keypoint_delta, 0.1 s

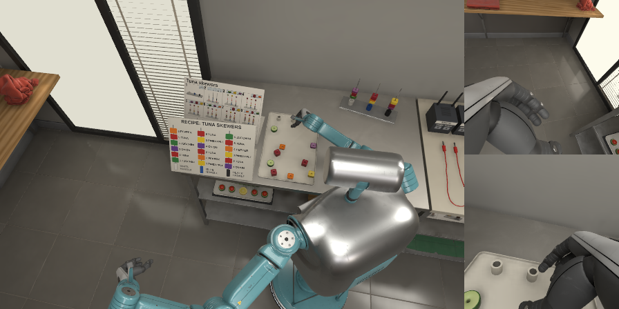R 247 1340 1019, -44 88 20, 43 1 90, 32, tips 15 14 124, 15 79 125, 7 43 74. L -367 1092 257, 41 67 62, 90 -42 -14, 36, tips 15 -21 125, 21 -72 126, 4 -72 125. Base. Camera 1433, -5 85 52, 100 6 0

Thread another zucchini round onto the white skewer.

R448514493502502492506503500t500500500i500500500m500500500 L500500500t500500500i500500500m501500500
